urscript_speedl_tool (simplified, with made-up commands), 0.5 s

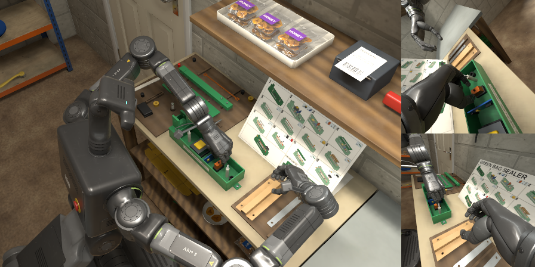R 237 1049 654, -46 86 23, 17 -17 97, 35, tips 15 22 124, 21 72 125, 4 72 125, -12 73 122, -28 74 109. L 65 1137 812, 14 99 8, -65 3 76, 12, tips 15 -27 124, 15 -66 126, 7 -44 71, -10 -40 65, -22 -40 58. Base. Camera 2000, 0 77 63, 100 0 0

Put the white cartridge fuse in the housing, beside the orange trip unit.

right: speedl(in_tool([0.000, 0.000, 0.000, 0.00, 0.00, 0.00]), a=5)
right: rq_move(162)
right: set_thumb([0.000, 0.000, 0.000])
right: set_index([0.000, 0.000, 0.000])
right: set_middle([0.000, 0.000, 0.000])
right: set_ring([0.000, 0.000, 0.000])
right: set_little([0.000, 0.000, 0.000])
left: speedl(in_tool([-0.010, 0.018, -0.009, -0.01, 0.01, 0.01]), a=5)
left: rq_move(223)
left: set_thumb([0.000, 0.000, 0.000])
left: set_index([0.000, -0.003, -0.002])
left: set_middle([0.001, 0.000, 0.004])
left: set_ring([0.000, 0.000, 0.000])
left: set_little([0.002, 0.002, 0.003])
set_base([0.000, 0.000, 0.000])
